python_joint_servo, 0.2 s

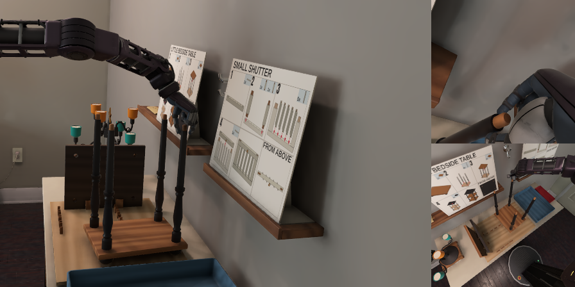R joints 98 19 -119 58 75 -55 71, 690 -152 413, -1 -1 -100, 93 -36 0, 12, tips 11 22 104, 13 56 105, 6 37 54, -8 34 50, -18 34 45. Torso joints 901. Base. Camera 271 -1473 707, 36 91 -23, 93 -35 9
arm.servo_j([1.715, 0.335, -2.081, 1.004, 1.306, -0.968, 1.236])
arm.gripper.move(0.012)
arm.move_thumb(0.011, 0.022, 0.104)
arm.move_index(0.013, 0.056, 0.105)
arm.move_middle(0.006, 0.037, 0.054)
arm.move_ring(-0.008, 0.034, 0.050)
arm.move_little(-0.018, 0.034, 0.045)
torso.move(0.901)
base.move(0.000, 0.000, 0.000)

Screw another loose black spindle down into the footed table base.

arm.servo_j([1.680, 0.442, -1.983, 1.038, 1.413, -0.786, 0.745])
arm.gripper.move(0.014)
arm.move_thumb(0.012, 0.021, 0.104)
arm.move_index(0.013, 0.058, 0.105)
arm.move_middle(0.006, 0.037, 0.058)
arm.move_ring(-0.008, 0.034, 0.052)
arm.move_little(-0.018, 0.033, 0.047)
